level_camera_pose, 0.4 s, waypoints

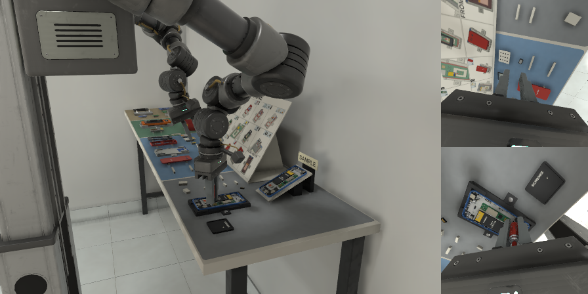R -24 391 817, 1 100 0, -38 0 -93, 15. L -95 297 1141, 32 94 15, -90 35 -26, 22. Base. Camera 430, 0 29 96, 100 0 0
R494598454501600500462500407015 L476574535532594515410535474022 B500500500

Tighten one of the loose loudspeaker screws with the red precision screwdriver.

R494598454500600499401500483000
